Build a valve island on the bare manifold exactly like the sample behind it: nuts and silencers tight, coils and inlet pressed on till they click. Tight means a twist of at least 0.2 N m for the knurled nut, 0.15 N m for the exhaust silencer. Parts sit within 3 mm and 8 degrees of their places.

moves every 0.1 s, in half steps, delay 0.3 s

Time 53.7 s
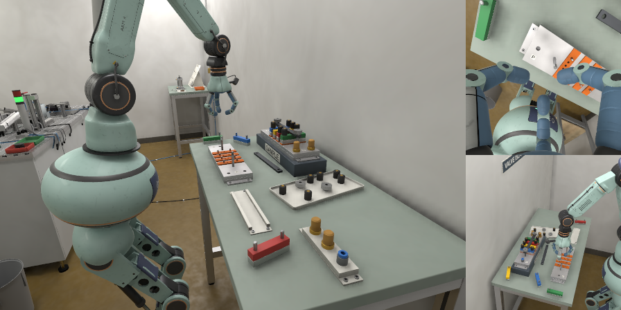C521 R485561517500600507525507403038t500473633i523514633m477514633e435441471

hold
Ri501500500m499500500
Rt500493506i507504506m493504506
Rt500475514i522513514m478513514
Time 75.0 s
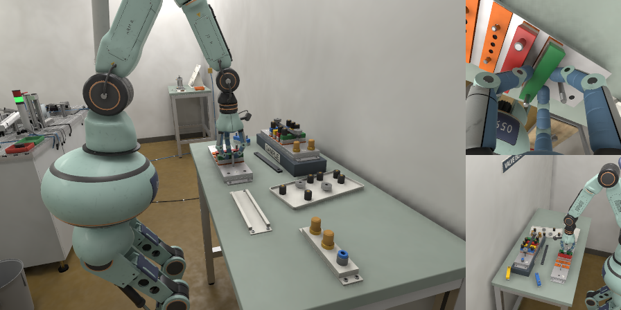C521 R494587473501600503523503403022t500478647i514509645m484509645e453448465

R500496500t500498500i502500500m498501500
hold
R500494500
R500480500
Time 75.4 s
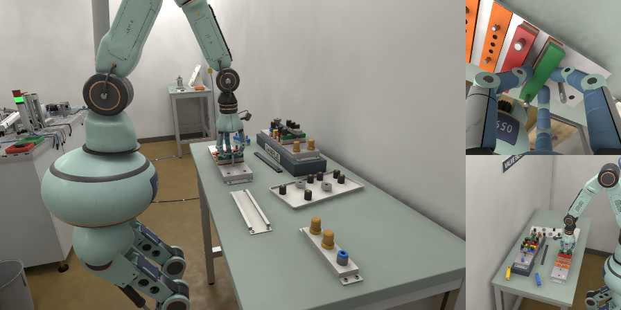C521 R494587473501600503523503403024t500476647i515510645m484510645e452447465

R501464502500498500500i500500499
R508446515500484500500t500501500i501501500
R520434531498468499500i503502501m498501501
R540432557498456499500i504502501
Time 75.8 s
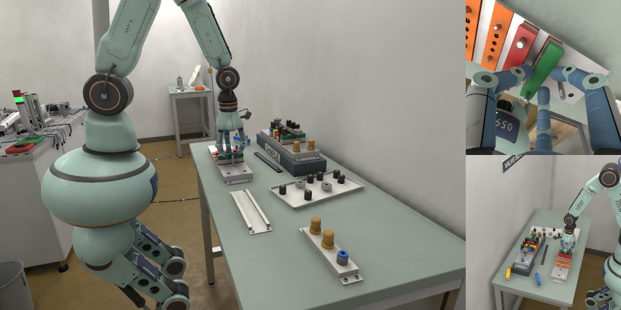C521 R494584473501600503523503403027t500475647i516510645m482511645e448445465

R555438582499448502500m497501501
R566448598499444502500i502501501
R569462601500444500500
R570472605502444501500
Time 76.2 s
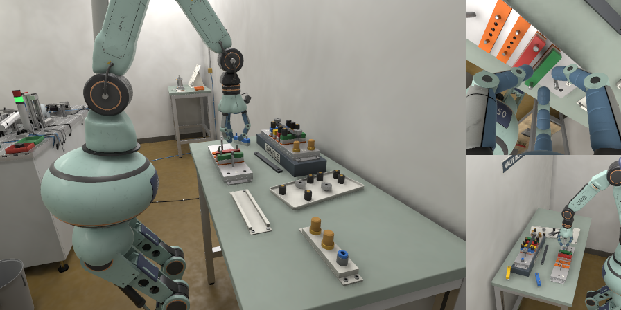C521 R500569483501600502547501412029t500476647i519511646m481511646e443443467

R572480606502444501500
R575488609501442498500
R574496606501444498500
R572502610502444499500
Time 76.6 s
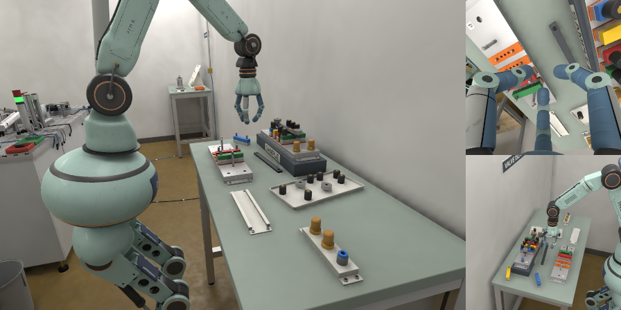C521 R515561505499600501580501439031t500476647i520512647m480512646e452449476

R571512608502444499500
R572524606502444499500
R572536604502444499500
R568552596501444496500
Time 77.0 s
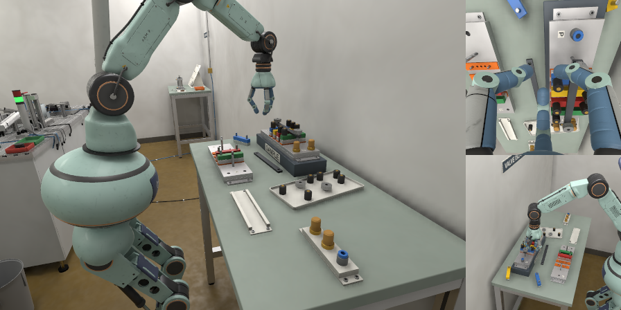C521 R530560529499600500598501478031t500476647i520512647m480512646e465463489

R560568588501446496500
R547582568502448499500
R532588547502454499500
R518574524503466497500
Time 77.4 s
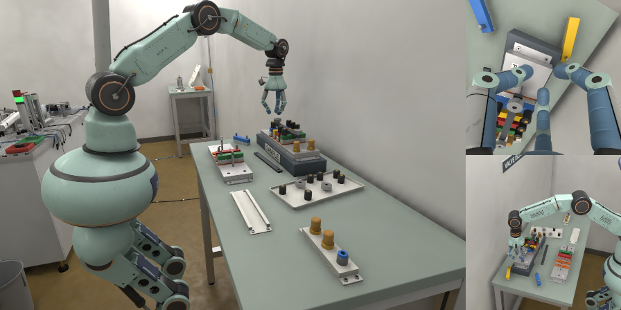C521 R545569551500600500598500521031t500476647i520512647m480512646e477490504

R510554509503478497500
R504528501501488498500
hold
hold
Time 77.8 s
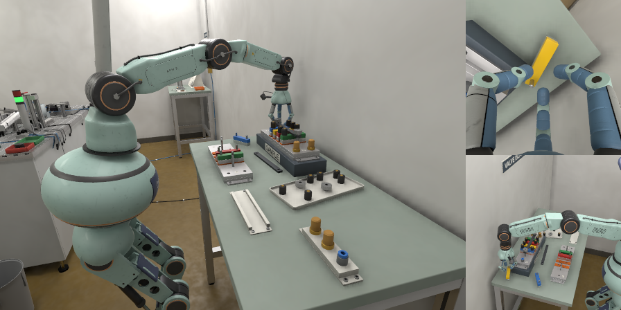C521 R551586560500600501587499549031t500476647i520512647m480512646e481508509

hold
R501502498t500491500i508504500m492505500
R500506494502502501500
R500508494i507504500
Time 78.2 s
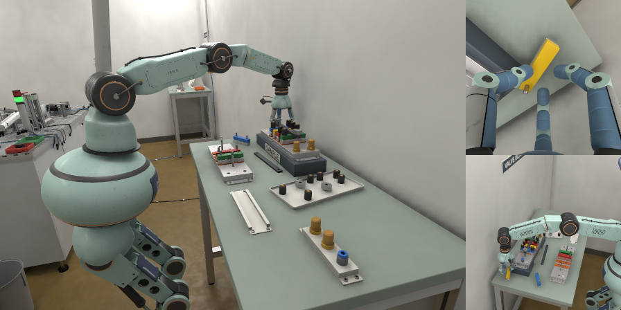C521 R551588560501600500585499552031t500476647i520512647m480512646e481509509

R499508496t500497500
R501510498
R500512500
R500512500
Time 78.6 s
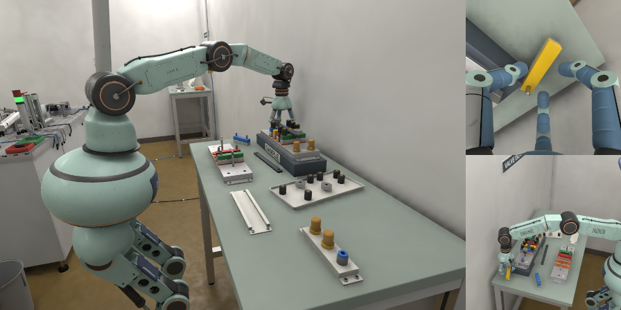C521 R551589559501600501586499552048t500468647i528516647m472516646e482507508

R500512500
R500512500
R500512500
R500508500
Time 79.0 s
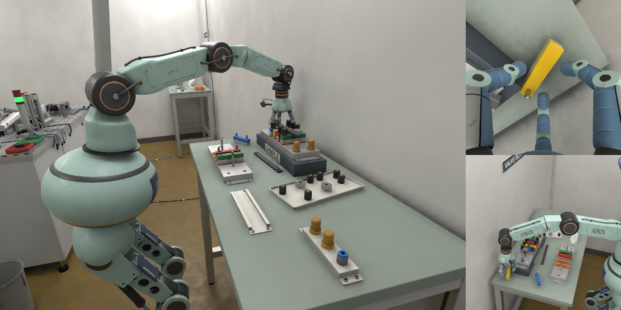C521 R551592559501600501586499552050t500467647i528516647m472516646e482509508

hold
hold
Rt500508500i492496500m507496500
Rt500512500i489494500m510494500
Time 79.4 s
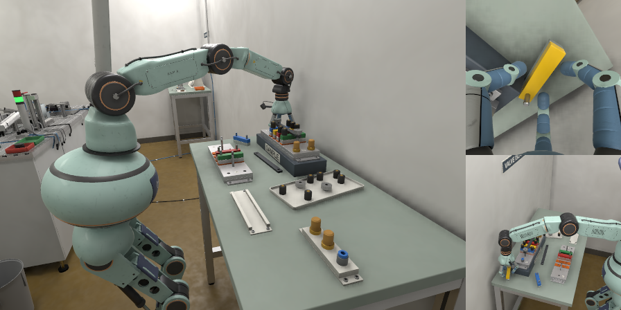C521 R551594559500600501586499552050t500467647i528516647m472516646e482510509

Rt500511500i490494500m510494500
Rt500503499i496497498m503498499
Rt500506497i492495496m507496497
Rt500507497i492495496m507496497
hold
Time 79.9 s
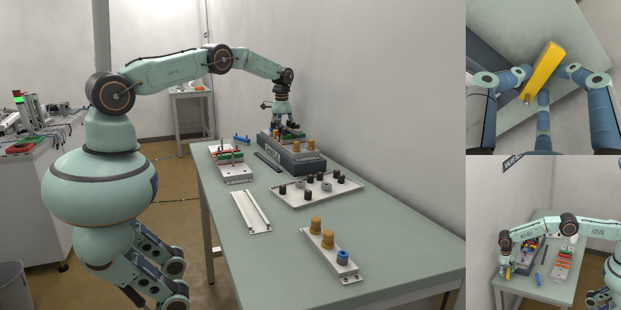C521 R551594559501600501586499552029t500477647i519512647m480512647e482510509

Ri497496499m503496499
hold
Rt500507498i499496499m501496499
Ri499495499
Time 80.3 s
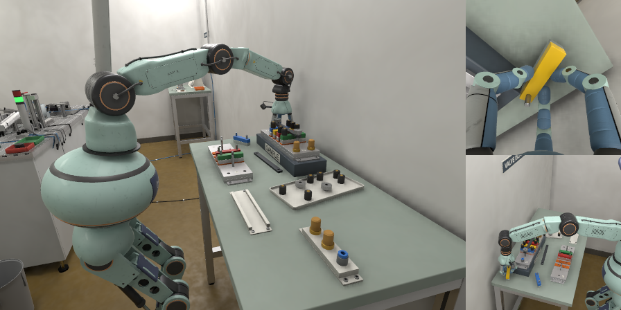C521 R551594559501600501586499552022t500478646i514510645m485511645e482510509

R500492500
R500468500
R500446500t500507497i499495499m500495499
R498438499
R498434499500498500500
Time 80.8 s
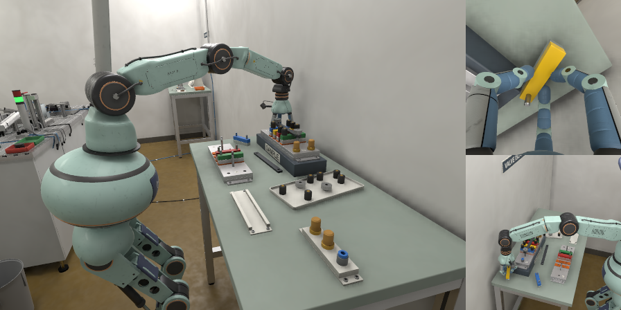C521 R551591559501600501586499552022t500478647i514510645m485510645e482508508

R495428496500488500500
R489418488498476501500
R471406469498466501500t500507497i501495499
R452408449499460502500
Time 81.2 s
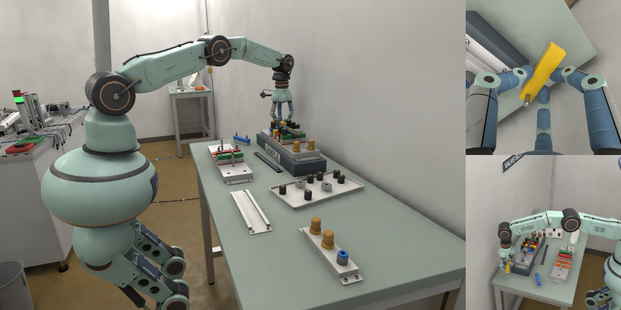C521 R550576558501600502584498555022t500478647i514510645m484510645e480500507

R431424428499458502500
R418452416498458501500
R411476410498458501500m499495499
R410496408497458503500
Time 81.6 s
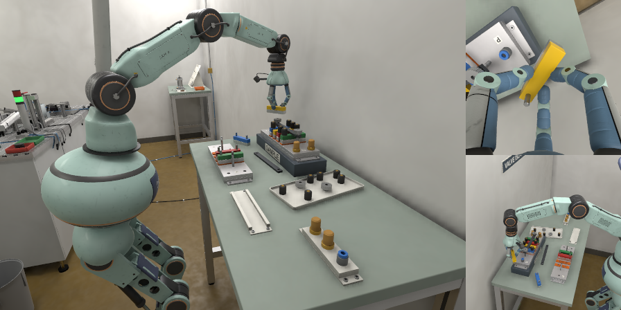C521 R541558548500600501565499576023t500478647i515509645m485510645e471476499

R410512408497460503500
R412522408496460501500
R413532411496458501500t500507497i496497498m503498498
R413540413497458503500
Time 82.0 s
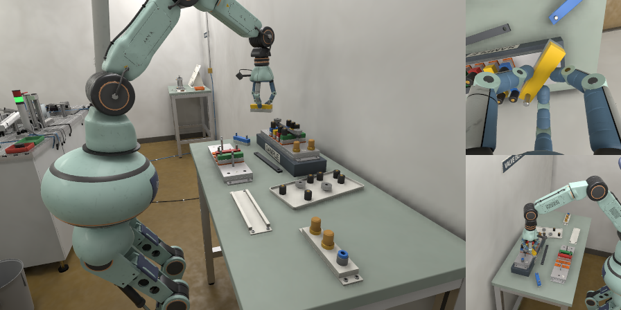C521 R522556529500600500538500592023t500478647i515509645m484509645e457455485

R417548414497460503500
R420554417498460501500
R426562425498460501500
R437564436496464501500
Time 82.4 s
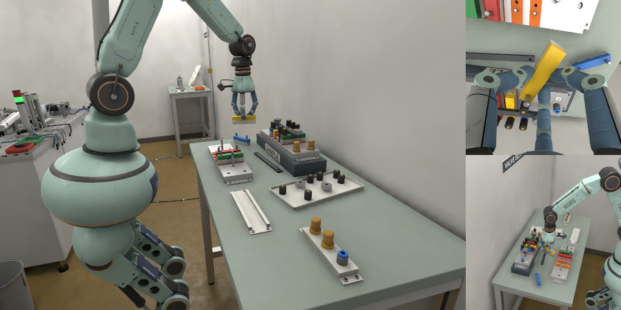C521 R503565509501600498508502600022t500478646i514510645m485510644e446446476

R458558459496472499500
R476548476498480499500
R491528489
R497512497
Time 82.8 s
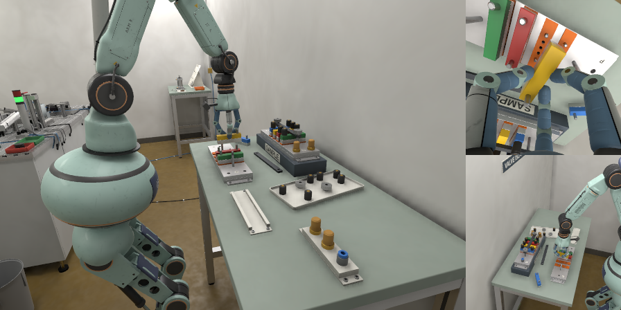C521 R490579496502600496481504598022t500478646i513510645m486510644e445445473

R500504500500500500500
hold
hold
hold
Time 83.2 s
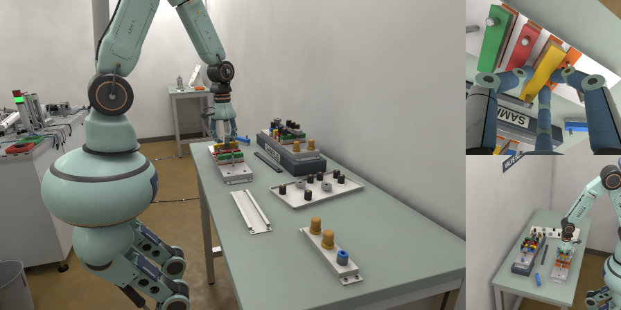C521 R489583494502600496477504597022t500478646i513510645m486510644e447446474

R500498500499500502500
R499502502503500505500
R499506502505500505500
R498508499
R499510498
R499510498
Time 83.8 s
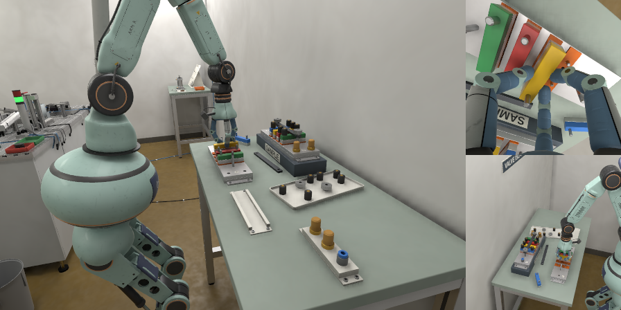C521 R489583495500600497477503597022t500478646i513510645m486510644e448447474

R500510500
R500512500
R500508500
R500504500
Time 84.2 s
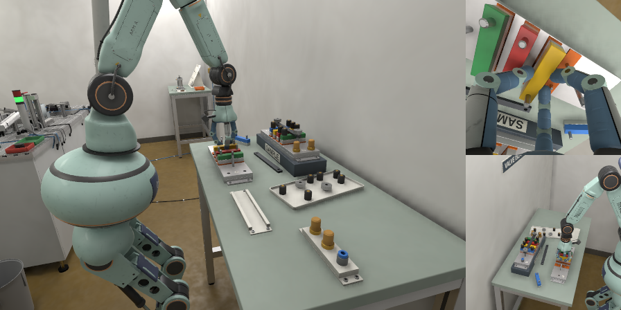C521 R489585494499600498477502597022t500478646i513510645m486510644e450448475

hold
hold
R500498500t500505498
Rt500502500i499499500m501499500
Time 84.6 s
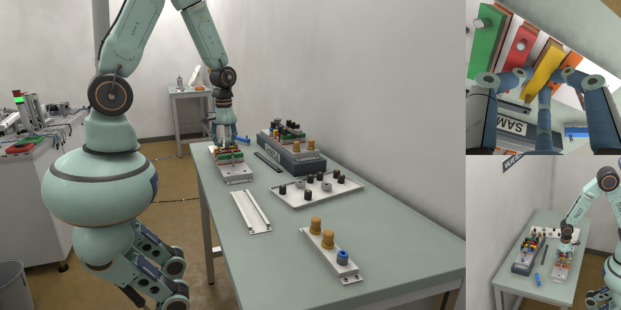C521 R489587494499600498477502597022t500478646i513510645m486510644e451449475

R500498500t500499500i501500500m499500500
R500498500t500499500i501501500m499501500
R500496500
R500492500
R500480500
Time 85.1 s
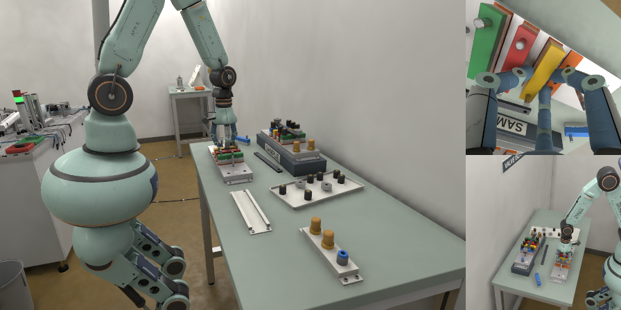C521 R489587494499600498477502597024t500477647i514511645m485511644e451448475

R501466502499502502500
R507456521500516500500i503501501m499500501
R516454546500532500500i505501501m497500501
R528464577500544500500m496500502
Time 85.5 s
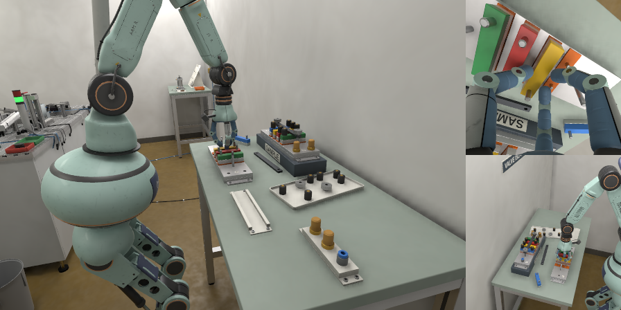C521 R489582494499600498477502597024t500477646i514511645m485511644e448446474

R537478602502554499500i504500501
R540494613502558499500m497501501
R540504615502560499500t500499500
R540516615502560499500
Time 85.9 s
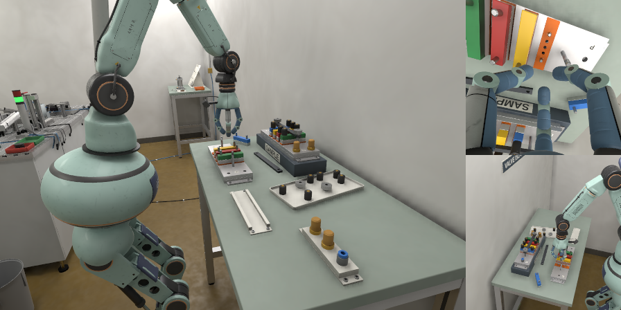C521 R494574510499600499509501600029t500477646i519512646m481511646e447447477

R539528611502558499500
R533542595501554498500
R527550574501548496500
R516548546503536497500
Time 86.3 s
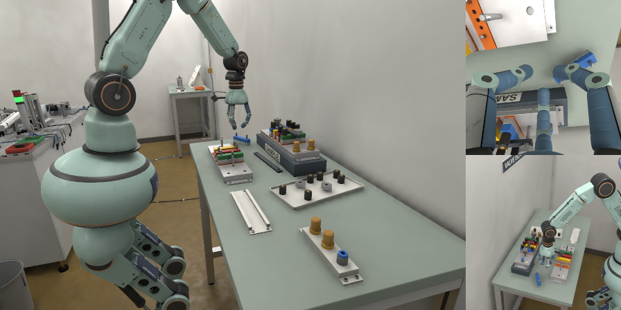C521 R502577535499600500551501586031t500476646i520512646m480512646e455457491

R509540521502524499500
R504524507502512499500
hold
hold
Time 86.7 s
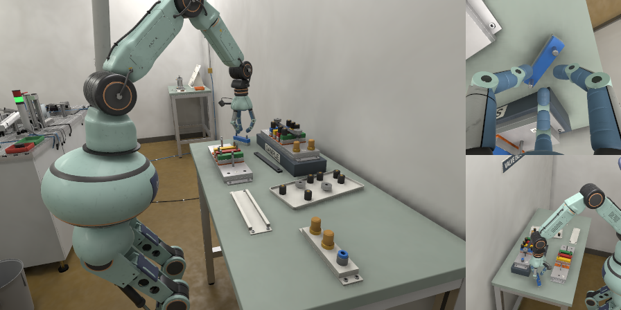C521 R506587546500600500573500568031t500476646i520512646m480512646e461466500

R499500498
Rt500494500i506504500m494503500
R499504498500498500500t500491500i509505500m492504500
R499510498
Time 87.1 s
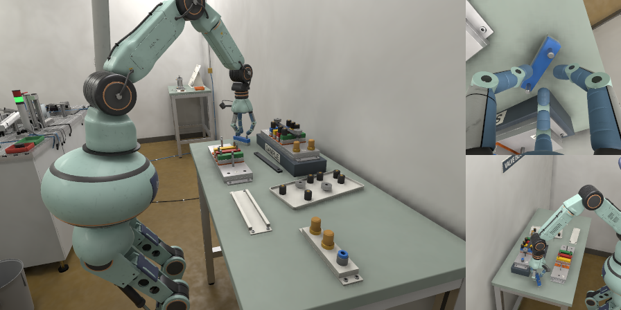C521 R506588547501600501574499567031t500476646i520512646m480512646e461466500

R498512499t500496500
R500512500
R500512500
R500510500
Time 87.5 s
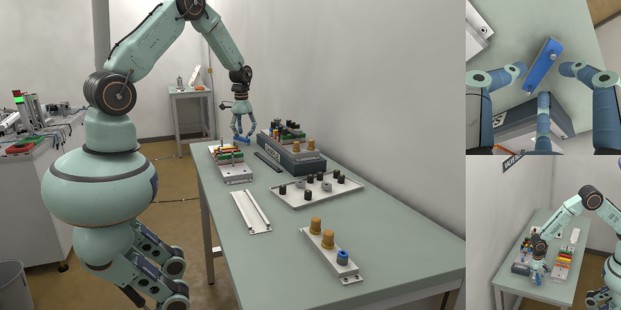C521 R506590546501600501574499567049t500467646i528516646m472516646e461467501

R500510500
R500512500
R500512500
R500508500
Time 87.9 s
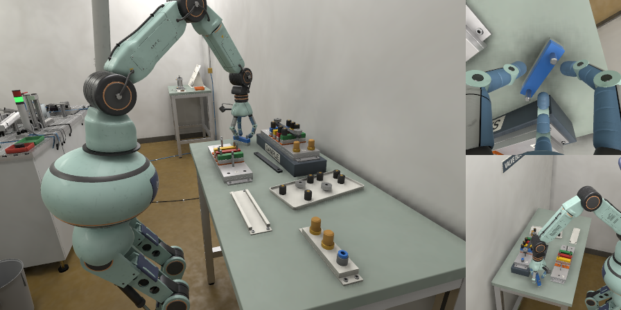C521 R506592546501600501574499567050t500467647i529517646m472516646e462468501

R500504500
hold
hold
Rt500505500i497498500m504498500
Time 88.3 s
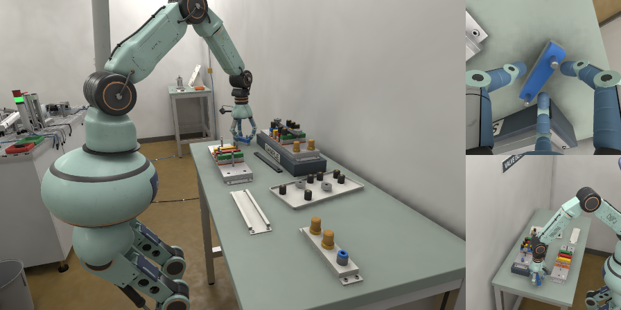C521 R506594546501600501574499567050t500467647i529517646m472516646e463469502

Rt500512500i490494500m510494500
Rt500512500
Rt500505500i491495500m504498500
Ri496498500m504498500
Rt500503499i499499499m503498499
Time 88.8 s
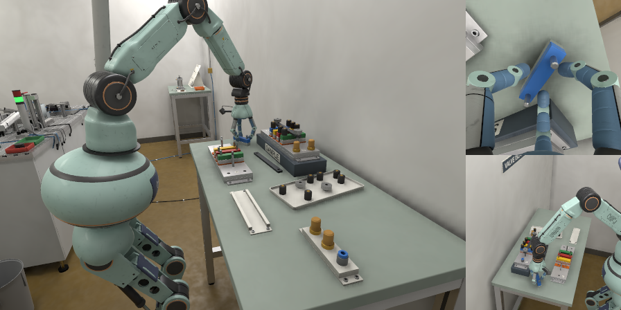C521 R506594546501600501574499567033t500476647i522513646m479512647e463469502

Rt500507498i495497497m507496497
Rt500508497i494496496m507496496
Rt500508497i493495497m506495497
Ri496495498
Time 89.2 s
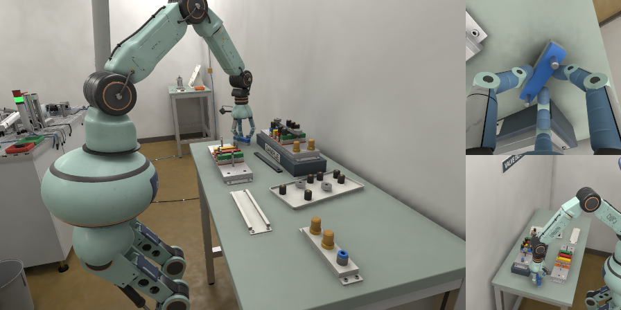C521 R506594546501600501574499567027t500478647i518511646m482511646e463469502

Ri497496499
hold
hold
R500490500
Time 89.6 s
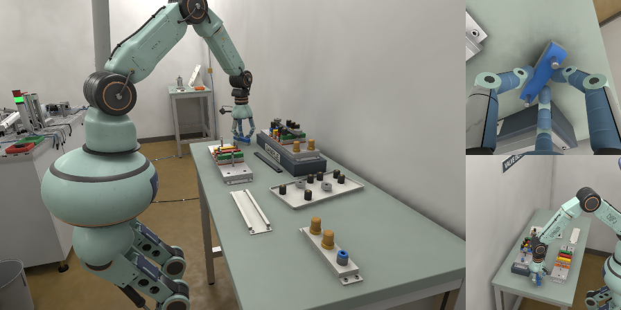C521 R506594546501600501574499567022t500479646i515511645m485511645e463469502

R499476498500496500500
R495452488500484500500
R488430476498470501500
R478416452498456501500
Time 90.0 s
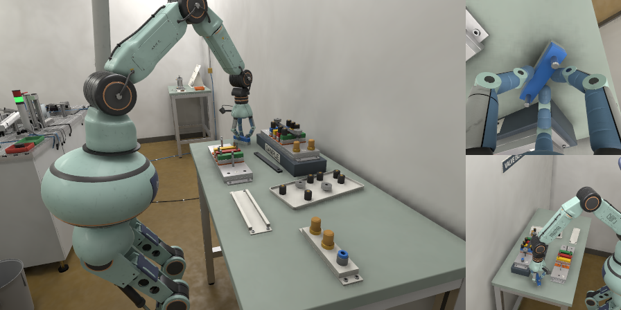C521 R506592546501600501573499568022t500479646i515511645m485511645e462468501

R467416428498448501500
R459424411498446501500
R454438399495444503500
R450464392495444503500
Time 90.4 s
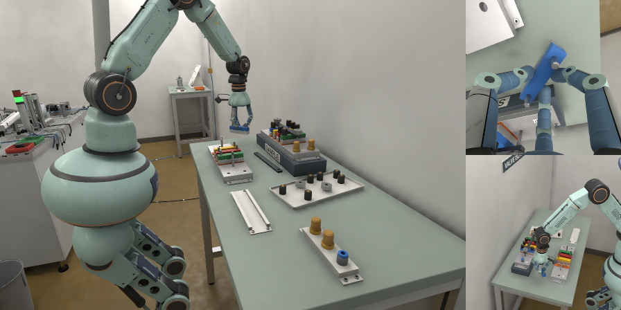C521 R502575536501600500549500587022t500479646i515511645m485510645e454455491

R448490390496444501500
R457530404496446501500
R467564428496448501500
R481574459496458501500
